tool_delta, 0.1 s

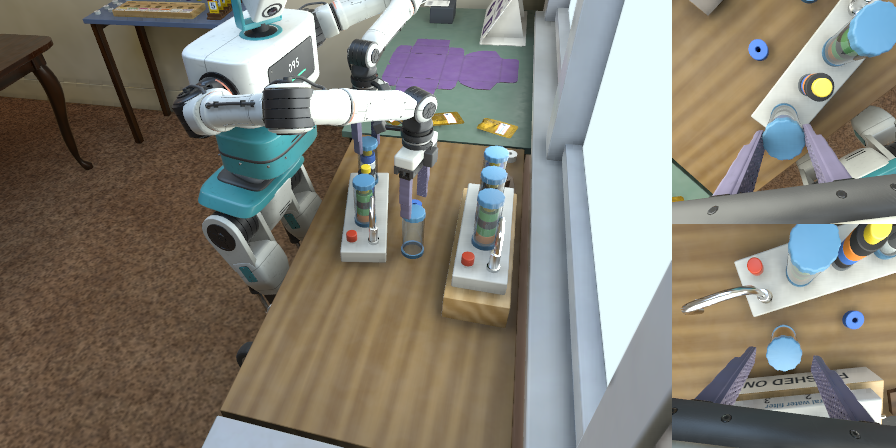R 130 783 958, 0 100 1, 52 0 86, 80. L 30 776 1211, 0 100 0, -75 0 -66, 54. Base. Camera 946, -5 66 75, 100 7 0

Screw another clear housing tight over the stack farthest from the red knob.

R500500500 L500500500500500554490 B500500500
